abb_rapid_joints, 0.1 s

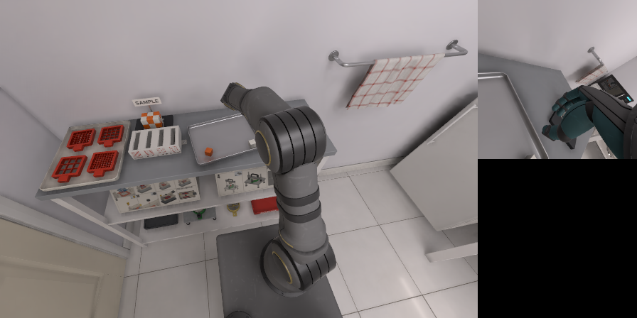R joints -17 23 -9 96 -45 55 95, 545 -28 82, 3 -7 -100, 49 -87 8, 30, tips 13 18 105, 18 60 105, 3 61 105. Torso joints 532. Base. Camera 12 146 595, 58 -11 -81, -18 -98 0
MoveAbsJ [-17.4,23.4,-9.4,95.6,-44.7,54.8,94.6], vmax, fine, tool0;
g_MoveTo 29.6;
Set_thumb [13.1,18.3,104.6];
Set_index [17.7,60.4,105.1];
Set_middle [3.2,60.5,105.2];
Set_torso [532.2];
Set_base [0.0,0.0,0.0];

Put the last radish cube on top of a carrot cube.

MoveAbsJ [-22.0,26.1,-9.1,93.5,-41.9,68.2,109.9], vmax, fine, tool0;
Set_thumb [13.2,17.9,104.6];
Set_index [17.7,60.1,105.0];
Set_middle [3.2,60.2,105.2];
Set_base [0.2,0.1,0.0];
